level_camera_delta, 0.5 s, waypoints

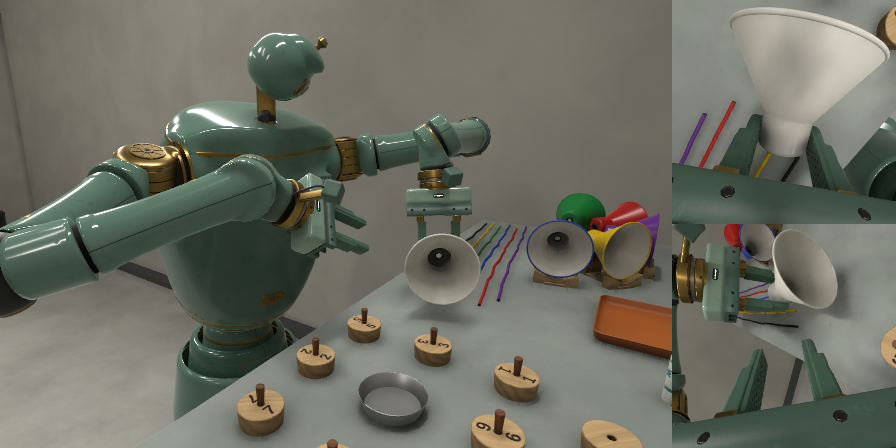R 37 186 651, 73 45 51, 6 70 -71, 36. L 187 244 720, 2 96 -27, -98 7 17, 43. Camera 331, 0 25 97, 100 -1 0

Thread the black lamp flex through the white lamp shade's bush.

R502503508495495493500 L462503512512537503494
